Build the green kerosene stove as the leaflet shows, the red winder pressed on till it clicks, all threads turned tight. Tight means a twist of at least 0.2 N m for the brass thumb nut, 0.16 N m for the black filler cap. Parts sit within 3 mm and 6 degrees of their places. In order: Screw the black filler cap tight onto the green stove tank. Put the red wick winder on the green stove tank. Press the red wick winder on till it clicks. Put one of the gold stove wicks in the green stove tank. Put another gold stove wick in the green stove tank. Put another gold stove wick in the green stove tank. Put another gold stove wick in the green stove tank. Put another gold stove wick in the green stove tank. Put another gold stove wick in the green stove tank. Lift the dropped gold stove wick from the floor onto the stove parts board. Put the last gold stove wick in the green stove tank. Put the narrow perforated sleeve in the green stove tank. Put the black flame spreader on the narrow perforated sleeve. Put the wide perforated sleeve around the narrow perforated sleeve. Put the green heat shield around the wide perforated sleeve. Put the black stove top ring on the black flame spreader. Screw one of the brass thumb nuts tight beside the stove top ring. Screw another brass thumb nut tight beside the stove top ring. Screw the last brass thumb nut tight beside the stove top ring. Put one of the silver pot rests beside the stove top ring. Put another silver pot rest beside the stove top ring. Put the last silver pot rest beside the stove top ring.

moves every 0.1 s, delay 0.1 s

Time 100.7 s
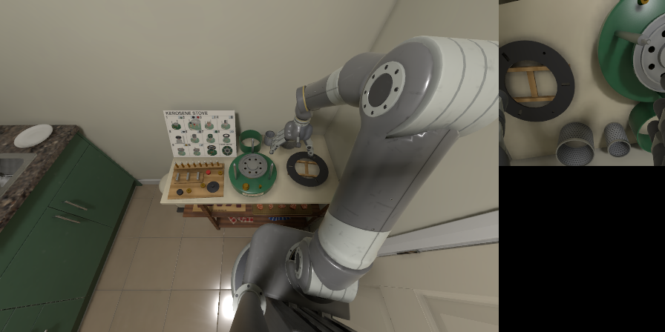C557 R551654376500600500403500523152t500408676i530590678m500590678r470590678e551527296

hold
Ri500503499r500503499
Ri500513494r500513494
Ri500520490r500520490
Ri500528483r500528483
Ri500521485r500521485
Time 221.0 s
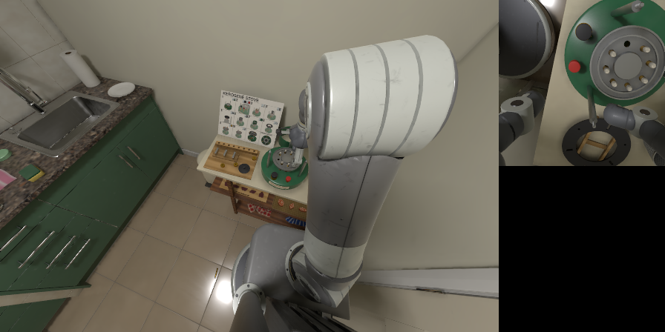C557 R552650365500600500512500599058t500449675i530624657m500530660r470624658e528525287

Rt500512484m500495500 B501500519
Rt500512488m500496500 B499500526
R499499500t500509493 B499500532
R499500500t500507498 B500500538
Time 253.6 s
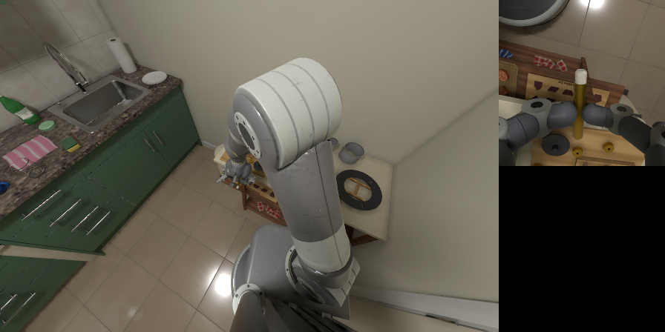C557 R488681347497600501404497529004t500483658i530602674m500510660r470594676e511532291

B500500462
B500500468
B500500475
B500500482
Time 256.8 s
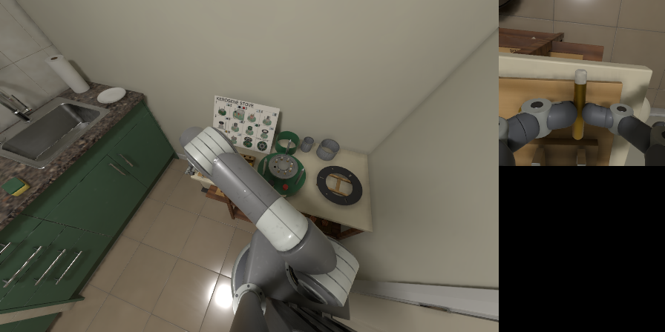C557 R433712378498600500404498526004t500483658i530602674m500510660r470594676e477581314

hold
hold
R501500500
hold
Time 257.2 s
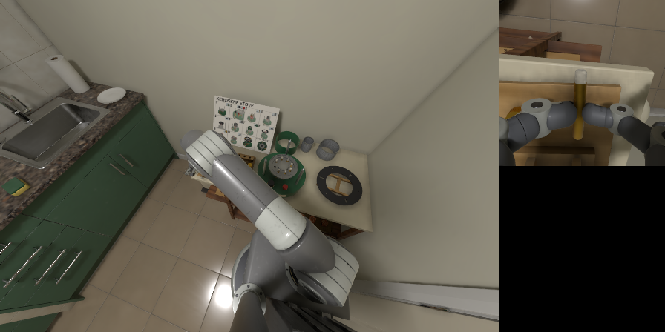C557 R432715379497600501404497526004t500483658i530602674m500510660r470594676e476583315

hold
R500504499
R500509500
R500511500
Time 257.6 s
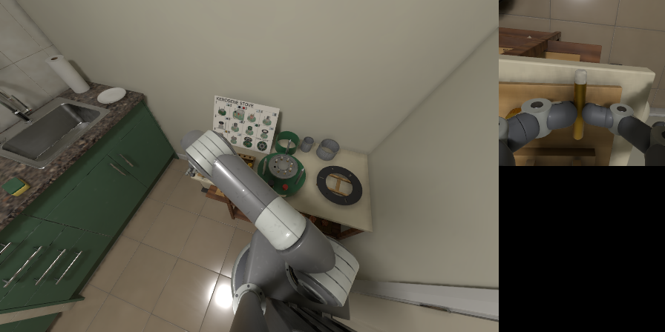C557 R432717379497600501404497526004t500483658i530602674m500510660r470594676e476584315

R500509500
R500506500
R500505500
hold
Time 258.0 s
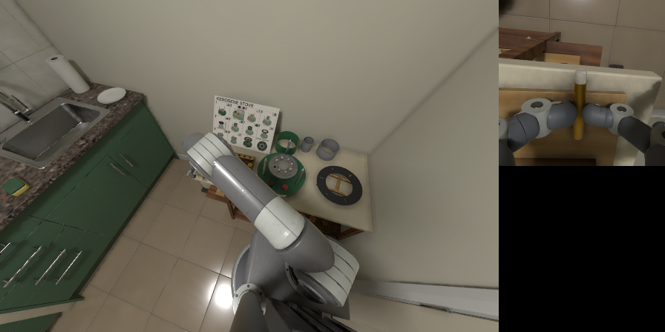C557 R432721379497600501404497526004t500483658i530602674m500510660r470594676e476587316

hold
hold
Rt500504499i500505497m500494497
Rt500501500i500502499m500498499
Rt500499500i500500501m500501500
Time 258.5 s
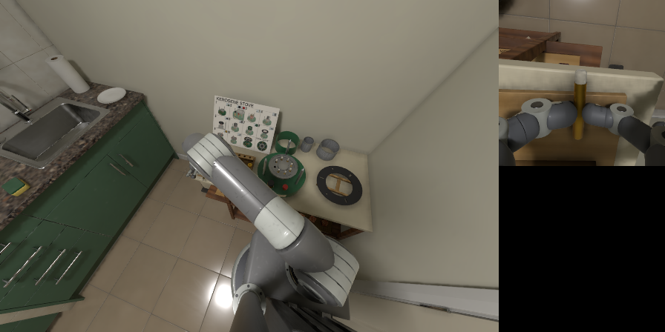C557 R432721379497600501404497526004t500483658i530603673m500510660r470594676e476587316

Rt500498500i500499501m500502500
Rt500496500m500504500
Rt500495500i500498501m500505500
Rt500493500i500511493m500510500r500515492
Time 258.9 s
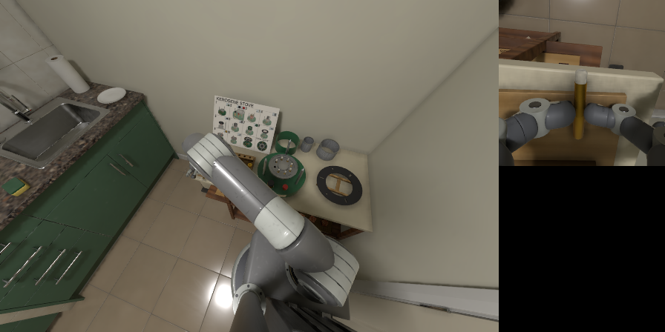C557 R432721379497600501404497526009t500481658i530602674m500513660r470594676e476587316

Rt500495500i500517488r500517491
Rt500497500i500514490r500517490
Ri500509493r500516489
Ri500508493r500513490
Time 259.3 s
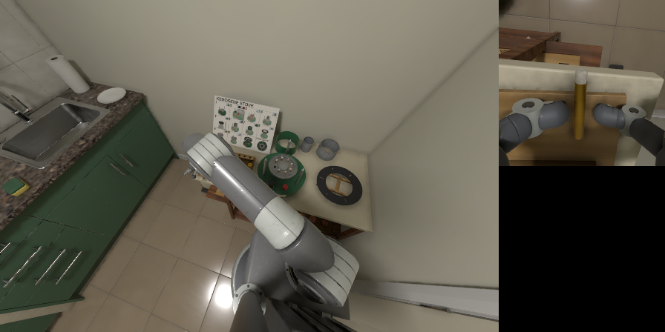C557 R432721379497600501404497526023t500475658i530616664m500522660r470612667e476587316

Ri500507494r500509492
Rr500505496
hold
hold
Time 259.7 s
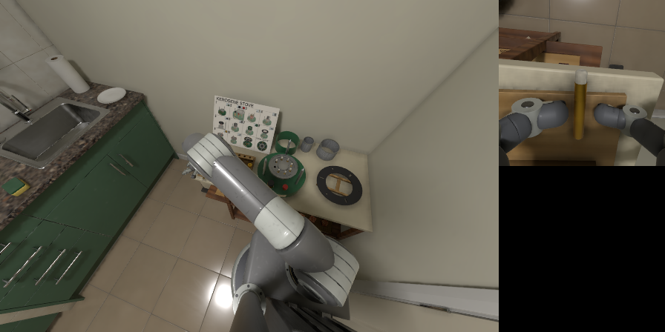C557 R432721379497600501404497526024t500475658i530623658m500522660r470624657e476587316

Ri500501499
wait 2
R501498500
R501489500e499493496
R500479500e500486493
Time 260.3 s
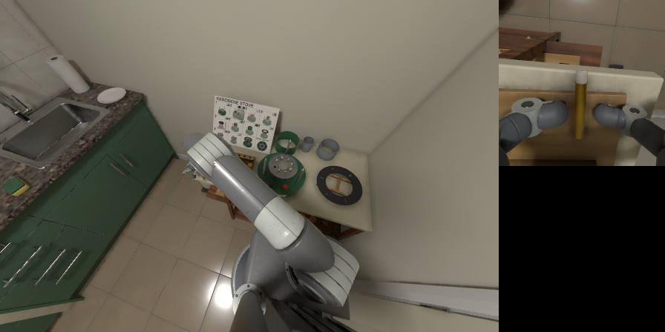C557 R432720379497600501404497526024t500475658i530624657m500522660r470624657e476587316

R499474499
R500476500
R501486500
hold
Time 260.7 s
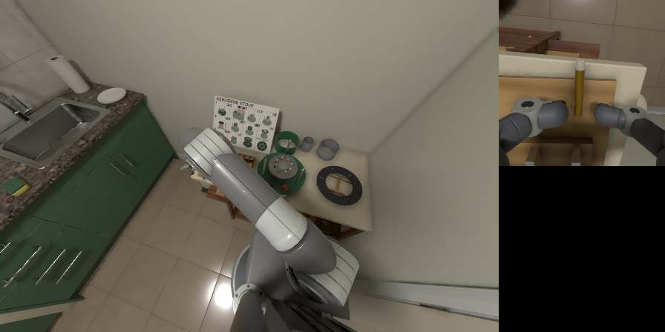C557 R432710379497600501404497526024t500475658i530624657m500522660r470624657e477580314

hold
hold
R500499500m500501500
Rt500493508m500508507
Rt500475518m500529518
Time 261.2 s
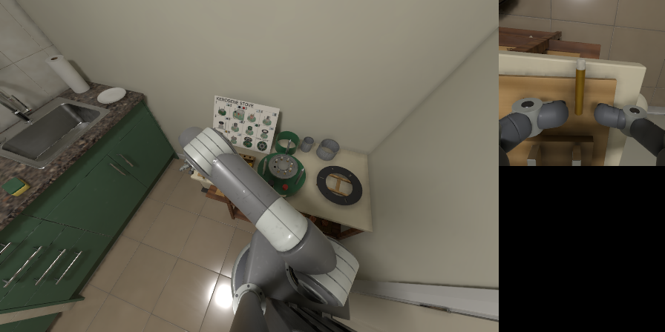C557 R432710379497600501404497526025t500475658i530624657m500523661r470624657e477580313

Rt500450520m500546519
Rt500445511m500552510
Rt500457501
Rt500476496m500523497
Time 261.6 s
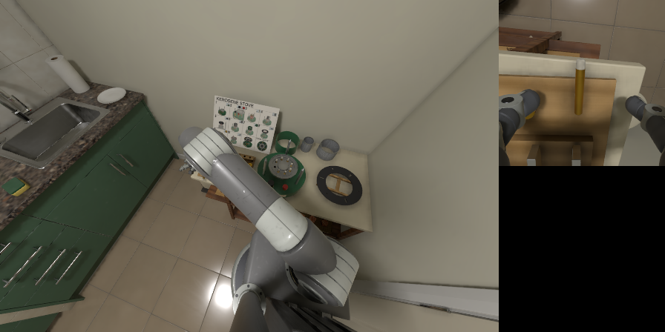C557 R432710379497600501404497526112t500432680i530624657m500568681r470624657e477580313

Rt500489497
hold
hold
Re506499506
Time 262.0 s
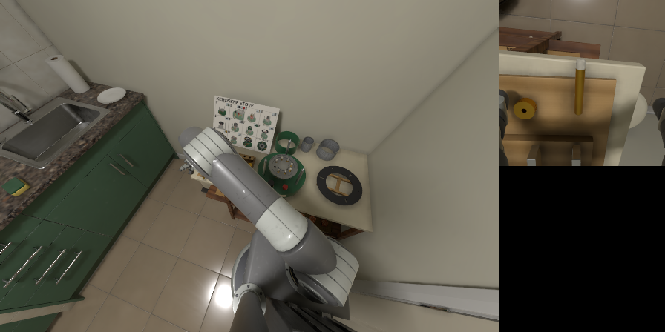C557 R432710379497600501404497526152t500408676i530624657m500590678r470624657e477580313

Re512498513
Re515497515
Re515498515
Re516499515
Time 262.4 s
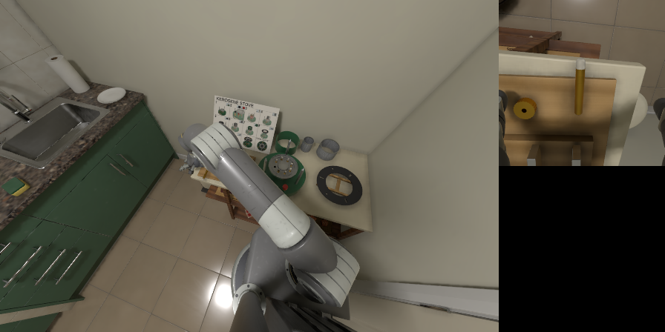C557 R432710379497600501404497526152t500407676i530624657m500590678r470624657e481579317

Re516500515
Re515501514
Re515502514
Re516503514
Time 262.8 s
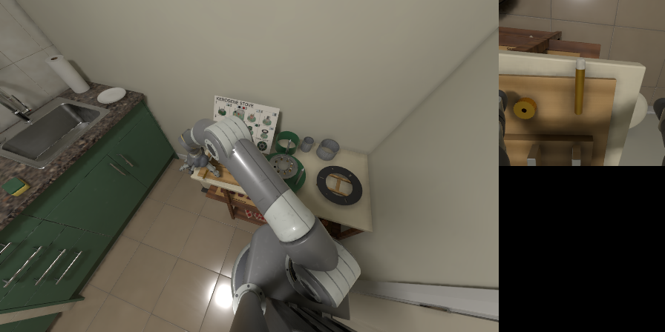C557 R432710379497600501404497526152t500407676i530624657m500590678r470624657e488578324

Re516504514
Re516505514
Re516506514
Rt500504500m500496500e515506512
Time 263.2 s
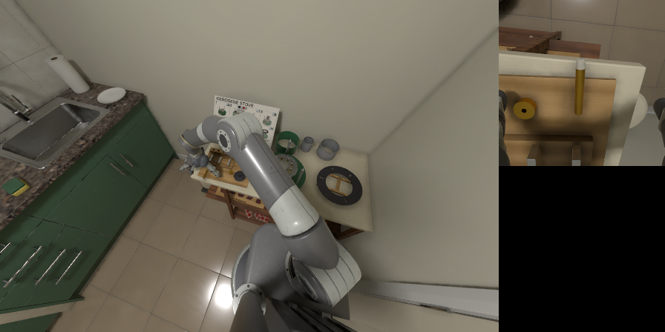C557 R432710379497600501404497526152t500407676i530624657m500590678r470624657e495580330

R500500500501500500500t500512500m500488500
R500500499
R500500498502499499500t500510499m500490499
R500500498502499499500t500508499m500490499
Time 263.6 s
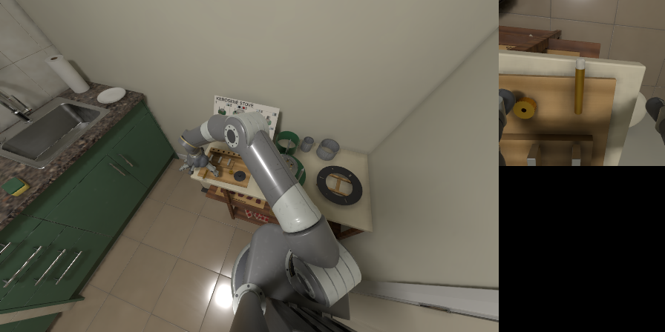C557 R432710379497600502404497526139t500417677i530624657m500579679r470624657e498581332

R500500499502500500500t500507500m500489500
R500500499503500500500t500507500m500488500
R500500498504500499500t500507500m500488500
R499499498504500499500t500507500m500488500
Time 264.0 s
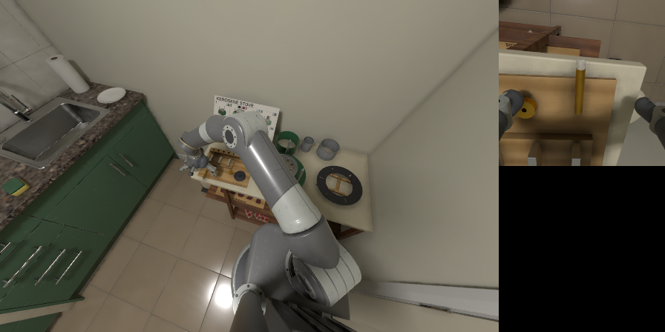C557 R432710378498600506403497525118t500426676i530624657m500567678r470624657e497579331

R499499497504500499500t500508499m500488500
R500500497505500499500t500508499m500488500
R500500497505500499500t500509500m500488500
R499499497505500499500t500509500m500488500
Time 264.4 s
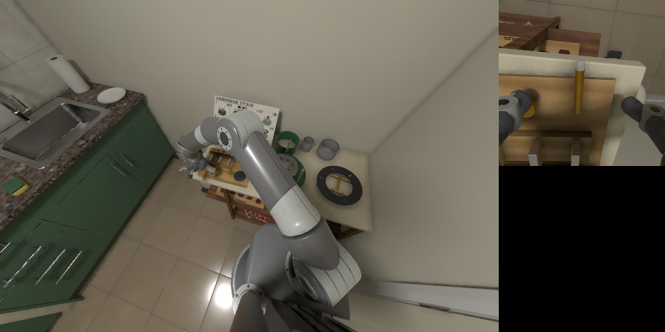C557 R432710378500599512403497525094t500435676i530624657m500552678r470624657e494577327

R500499498505500499500t500510500m500488500
R500500498505500499500t500510500m500488500
R500500498505500499500t500510500m500488500
R499500497505500498500t500511500m500488500
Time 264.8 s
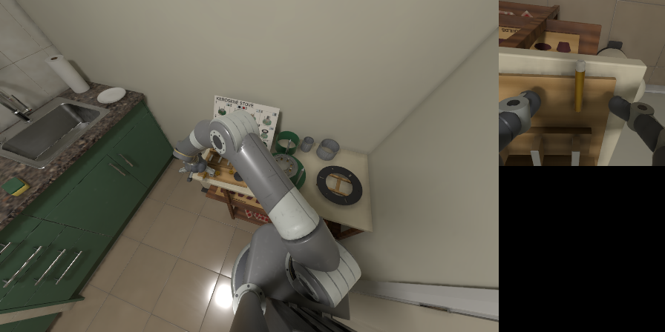C557 R431710377501598520403496525069t500445676i530624657m500538678r470624657e491574323

R499500497505500498500t500512500m500489500
R499501497505499499500t500512500m500495500
R500500498505499499500t500512500m500496500
R500499498505500499500t500512500
